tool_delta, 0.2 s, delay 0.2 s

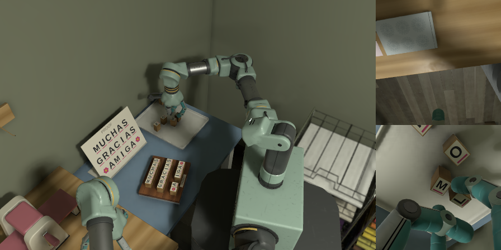R -68 1091 1074, 0 100 0, 40 0 92, 35, tips 0 27 106, 21 13 147, -21 13 146. L -203 913 412, 0 100 0, 23 0 97, 142, tips 0 82 147, 71 -41 147, -71 -41 147. Base. Camera 1161, 0 73 68, 100 0 0

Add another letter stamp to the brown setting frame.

R500497514500500500499t500500500i500500499m500500500 L500500500500500500500 B500500500
